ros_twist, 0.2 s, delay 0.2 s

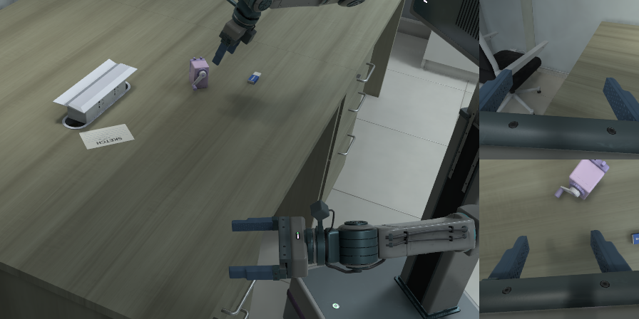R 441 -485 162, 25 -26 -93, -76 -65 -2, 74. L 696 251 206, 91 -39 -16, -40 -91 -6, 110. Camera 1055 957 1013, -35 -71 -61, -93 37 10

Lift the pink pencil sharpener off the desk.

right_twist: {linear: {x: 0.023, y: -0.025, z: -0.012}, angular: {x: -0.12, y: -0.04, z: -0.70}}
right_gripper: {position: 0.074}
left_twist: {linear: {x: 0.000, y: 0.000, z: 0.000}, angular: {x: 0.00, y: 0.00, z: 0.00}}
left_gripper: {position: 0.110}
